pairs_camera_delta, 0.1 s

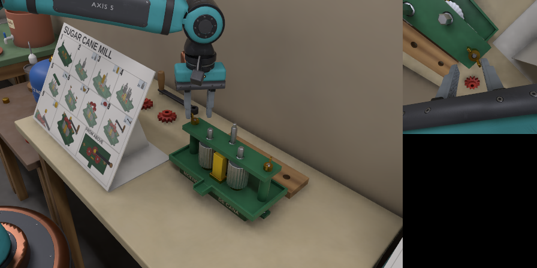R -7 -53 850, -4 82 57, -99 6 -15, 40. Base. Camera 591, 4 -82 -57

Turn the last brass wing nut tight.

position x=+24 y=-2 z=+6 rotation rx=+0.6 ry=-1.3 rz=-0.7 grip=-1 | base forward=+0 left=+0 turn_left=+0.0
